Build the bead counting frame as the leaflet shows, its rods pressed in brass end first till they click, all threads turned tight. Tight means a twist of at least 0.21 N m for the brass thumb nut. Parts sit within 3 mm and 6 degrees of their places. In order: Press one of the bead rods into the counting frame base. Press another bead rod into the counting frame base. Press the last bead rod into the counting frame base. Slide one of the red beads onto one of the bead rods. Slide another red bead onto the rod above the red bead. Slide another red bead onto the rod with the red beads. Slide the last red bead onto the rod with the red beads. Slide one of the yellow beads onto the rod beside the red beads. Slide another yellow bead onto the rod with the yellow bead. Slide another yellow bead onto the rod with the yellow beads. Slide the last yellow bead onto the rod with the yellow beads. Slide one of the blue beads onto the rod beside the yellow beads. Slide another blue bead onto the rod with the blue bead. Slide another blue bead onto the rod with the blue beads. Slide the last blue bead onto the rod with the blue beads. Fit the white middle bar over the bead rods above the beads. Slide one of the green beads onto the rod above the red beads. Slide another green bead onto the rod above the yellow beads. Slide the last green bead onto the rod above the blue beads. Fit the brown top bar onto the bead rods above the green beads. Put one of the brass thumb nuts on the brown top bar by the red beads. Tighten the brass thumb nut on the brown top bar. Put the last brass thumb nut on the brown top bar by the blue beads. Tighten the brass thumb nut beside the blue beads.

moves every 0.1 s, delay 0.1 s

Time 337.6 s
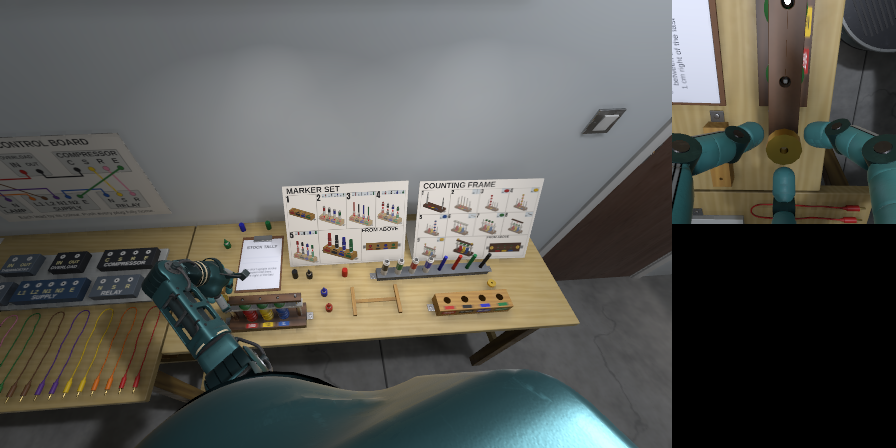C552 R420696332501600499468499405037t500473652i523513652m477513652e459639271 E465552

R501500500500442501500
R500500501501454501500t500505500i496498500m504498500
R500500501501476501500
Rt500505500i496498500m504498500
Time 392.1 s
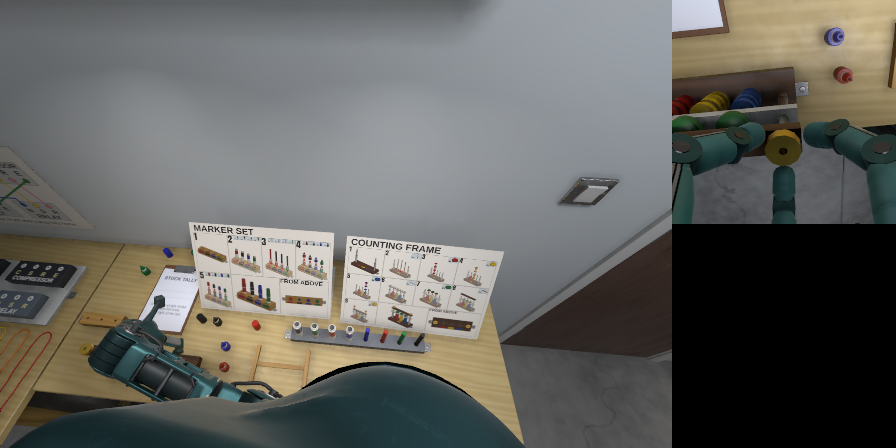C552 R395691293500600501580500439031t500476652i521512652m479512652e469643256 E525552

Rt500501500i499499500m501499500
R500501499499517500500t500508497i489494495m511494495
R500501499499541500500t500517492i479488487m522487487
R500500499500555500500t500522488i474485482m527485482
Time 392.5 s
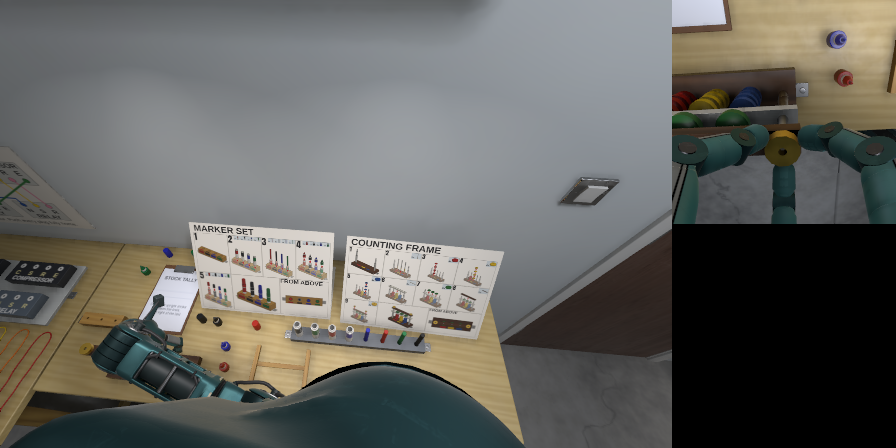C552 R396691293500600499568499427023t500479652i517510651m484509651e467642255 E525552

R500499500501558500500t500520490i478487485m523487485
R500499500501558499500
R500499500500559499500t500519490i478487486m524486484
R500499500500559500500
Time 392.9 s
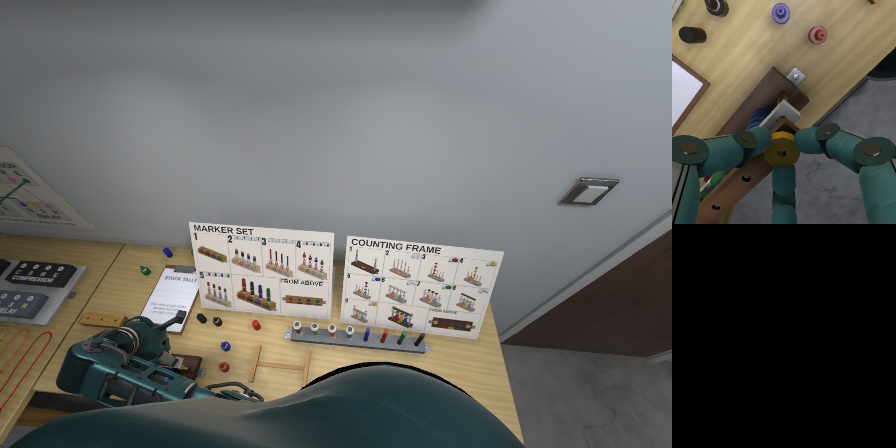C552 R396691294500600500488500401020t500480651i515509650m485509651e455634256 E525552

R500499500500558500500
R500499500500557499500
R500499500500555499500
R501498500500541499500t500510496i488493494m513492493
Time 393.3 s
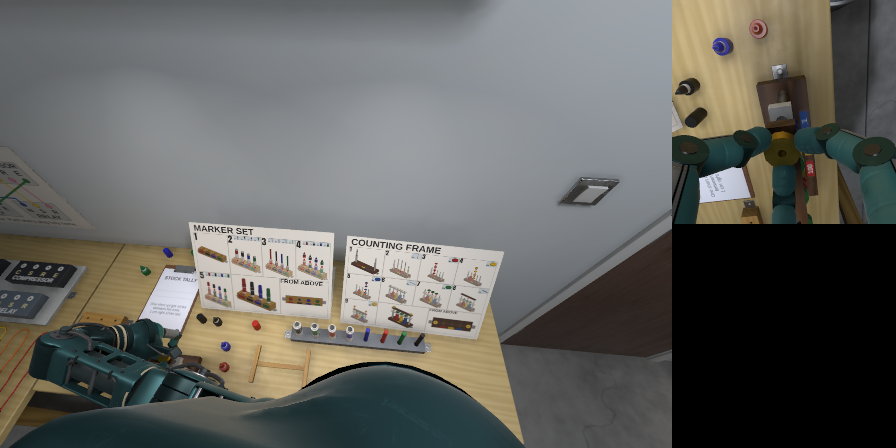C552 R395691293500600500423500436020t500480651i516509650m485509651e443623261 E525552

R502498500500520500500t500501500i499500500m501500500
R502498500500505500500t500499500i501500500m499500500
R502499500t500499500i501501500m499501500
Rt500498499i501501499m499501499
